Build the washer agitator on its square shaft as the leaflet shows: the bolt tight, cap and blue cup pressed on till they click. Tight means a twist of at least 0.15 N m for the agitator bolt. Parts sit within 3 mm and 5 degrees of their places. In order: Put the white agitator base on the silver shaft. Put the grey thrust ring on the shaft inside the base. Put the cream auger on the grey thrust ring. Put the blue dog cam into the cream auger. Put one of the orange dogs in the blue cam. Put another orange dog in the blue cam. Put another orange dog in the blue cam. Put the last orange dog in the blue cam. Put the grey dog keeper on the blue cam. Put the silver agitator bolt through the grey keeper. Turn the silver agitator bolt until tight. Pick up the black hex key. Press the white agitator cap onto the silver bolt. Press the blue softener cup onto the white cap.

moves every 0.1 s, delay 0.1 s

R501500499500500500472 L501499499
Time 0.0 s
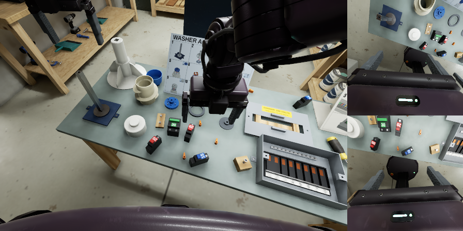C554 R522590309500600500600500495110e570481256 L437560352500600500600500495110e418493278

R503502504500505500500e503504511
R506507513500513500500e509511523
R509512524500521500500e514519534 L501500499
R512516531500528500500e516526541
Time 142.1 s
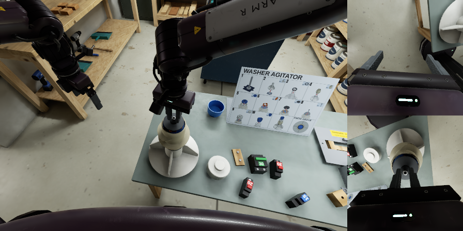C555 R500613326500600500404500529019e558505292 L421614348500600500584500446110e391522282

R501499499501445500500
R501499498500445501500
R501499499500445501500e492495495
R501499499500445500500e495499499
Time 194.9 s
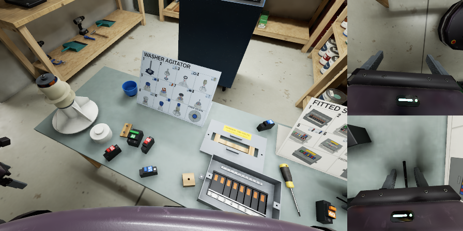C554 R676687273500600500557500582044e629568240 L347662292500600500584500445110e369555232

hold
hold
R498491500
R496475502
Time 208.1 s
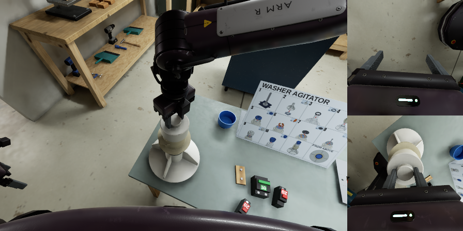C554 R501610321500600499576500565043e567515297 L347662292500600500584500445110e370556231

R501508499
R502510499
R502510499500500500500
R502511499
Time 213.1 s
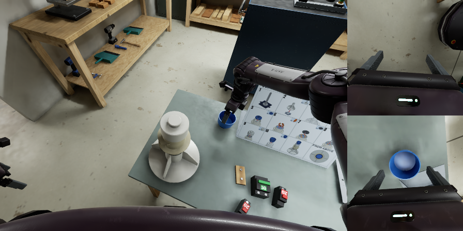C554 R571665368500600500564500577108e583560302 L347662291500600500584500445110e369556230

R498523501
R498524499
R500517499
R501509498
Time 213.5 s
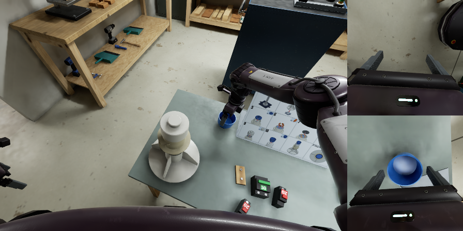C555 R570673369500600500564500577108e578566303 L347662291500600500584500445110e369556230

R501502498500500500500
hold
hold
hold
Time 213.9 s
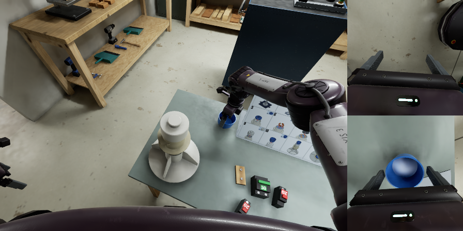C554 R570675369500600500564500577108e576568303 L347662291500600500584500445110e370556230

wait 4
R501499498500500500460
R501499498500500500460
R501499498500500500460
hold
R500499498500500500460
R500499498500500500460
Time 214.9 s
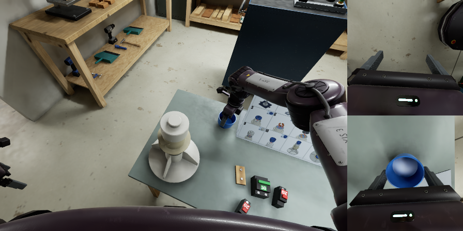C554 R570675368500600500564500577088e576568303 L347662291500600500584500445110e370556230

R501499498500500500490
R501499498501500500490
R501489498501500500490
R501472498
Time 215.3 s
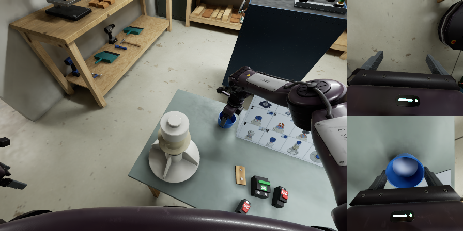C555 R570675368500600500564500577088e577567303 L347662291500600500584500445110e370556230

R501455499
R500443498
R497438499e510462498
R494437500
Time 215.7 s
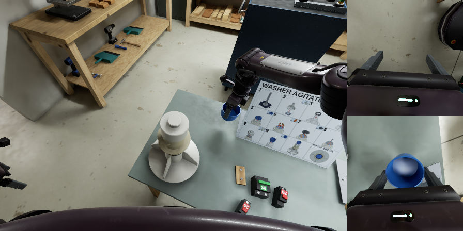C554 R569654368500600501564499577088e585555302 L347662291500600500584500445110e369556230

R488438502
R480440506
R470448509499500500500e470476508
R458457512e456477510
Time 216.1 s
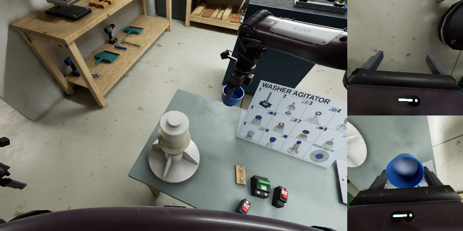C554 R562627371500600501564499577088e585540301 L347662291500600500584500445110e369556230

R451464505e457480508
R448468493e469479501
R450471480e481474495
R454472469e489472492
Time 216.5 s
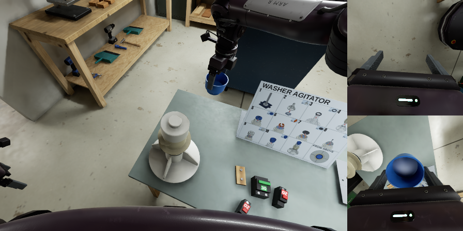C555 R541612371501600500564499577088e571530303 L347663291500600500584500445110e370556230

R457473462e493473490
R458475459e492473488
R460477459e492476489
R463477459e490477488
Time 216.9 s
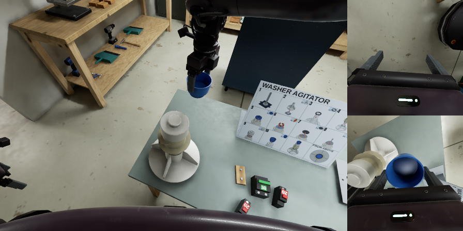C554 R523602358501600501564499577088e568516298 L347662291500600500584500445110e370556230

R468480462e490481489
R474483466e491486492
R481486473e491486492
R486490480e491488492
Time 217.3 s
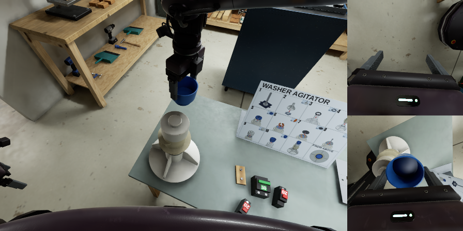C554 R507592340501600501564499577088e565508293 L347662292500600500584500445110e370556231

R491494487
hold
R501499498
hold
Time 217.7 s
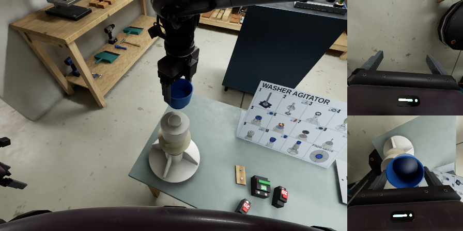C554 R503590336500600500564500577088e564504291 L347662292500600500584500445110e370556231

hold
hold
R499501487
R497504476
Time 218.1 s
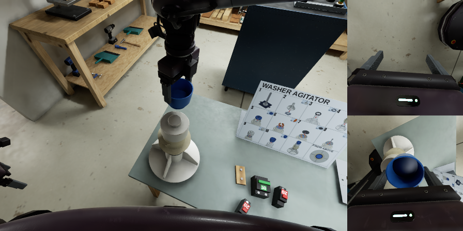C554 R504590336500600500564500577088e564504291 L347662292500600500584500445110e370556231

R496506471
R497506472
R498506479
R499506487
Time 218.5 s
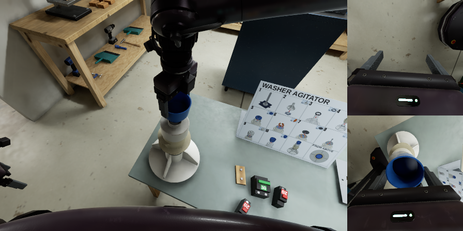C554 R501593324500600500564499577088e567505291 L347662292500600500584500445110e370556231

R500507493500500501500e499501501
R500507496
R501507498
R501507498
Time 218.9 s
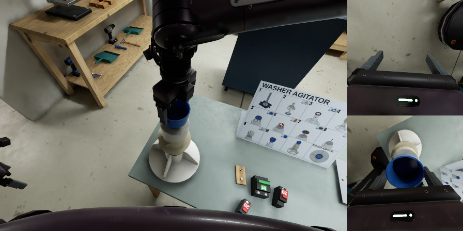C554 R501597321500600500564500577088e568506291 L347662292500600500584500445110e370556231

hold
R501500499
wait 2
R501503499
R501506499
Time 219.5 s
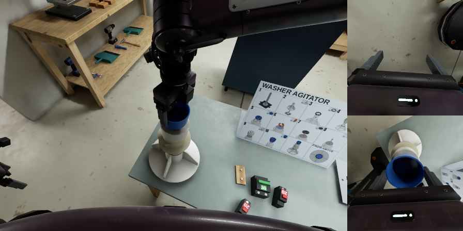C554 R501598321500600500564500577088e568507292 L347662292500600500584500445110e370556231

R502508499
R502510499
R502511499
hold
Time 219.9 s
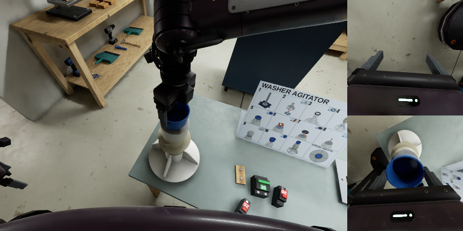C554 R501599322499600501564500577088e568507293 L347662292500600500584500445110e370556232

R502508498
R502505498
R501502499
R501500498
hold
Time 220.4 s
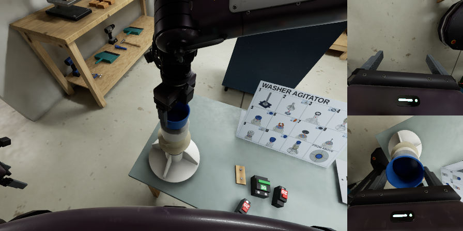C554 R501598322499600501564500577088e568507293 L347662292500600500584500445110e370556231

R502500498
hold
hold
hold
hold
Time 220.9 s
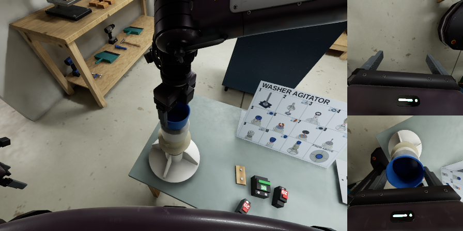C554 R501599321499600501564500577088e569507292 L347662292500600500584500445110e370556231

R501500499500500499517
hold
hold
R502500499500500500500
hold
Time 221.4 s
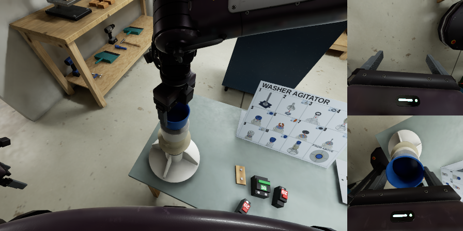C554 R501599321500600500564500577089e568507293 L347662292500600500584500445110e370556231

hold
R501490498
R501474498
R511468504
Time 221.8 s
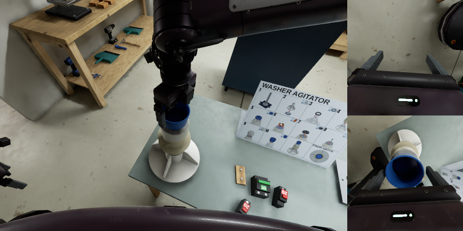C554 R501597321500600500564500577105e568506292 L347662292500600500584500445110e370556231

R529473513e514487486
R545485521e521492487
R553497526e523500492
R554505527e521505495
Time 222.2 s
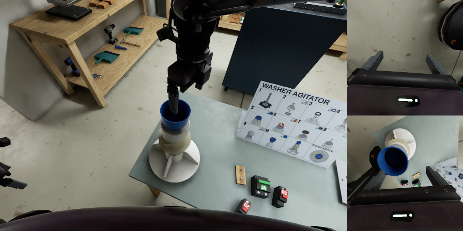C554 R512586327500600501564500577105e576502286 L348663292500600500584500445110e370556231

R550508525e517506497
R542512520500500499500
R531518514
R521521508
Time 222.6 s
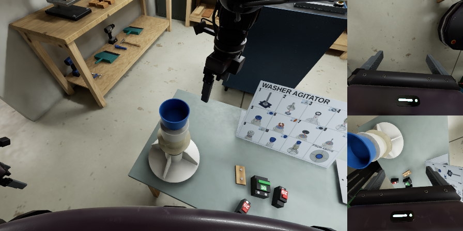C554 R531589337500600500564500577105e585504284 L347662292500600500584500445110e369556231

R511520504
R505514501
hold
hold
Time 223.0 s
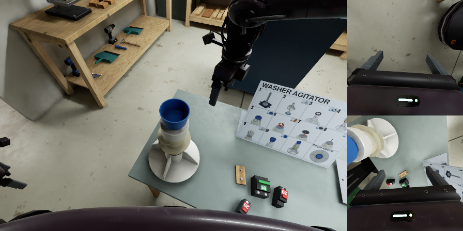C554 R539598341500600500564500577105e588508286 L347662292500600500584500445110e369556231

hold
hold
hold
hold
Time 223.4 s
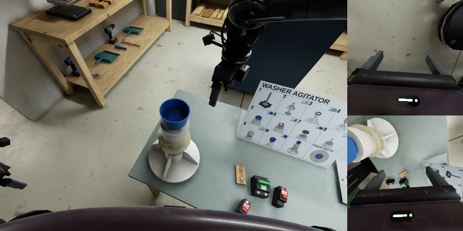C554 R539598341500600500564500577105e588508286 L347662292500600500584500445110e370556231

R501500499
hold
hold
hold
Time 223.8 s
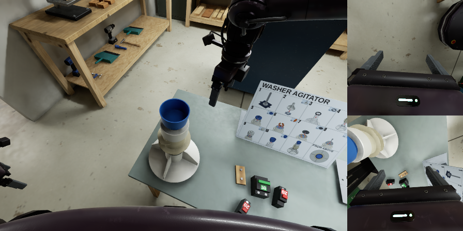C554 R539598341500600500564500577105e588508286 L347662292500600500584500445110e370556231

hold
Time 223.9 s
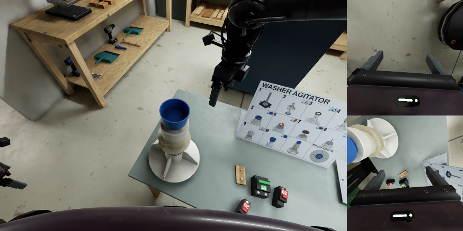C554 R539598341500600500564500577105e588508286 L347662292500600500584500445110e370556231

hold
hold
hold
hold
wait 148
done
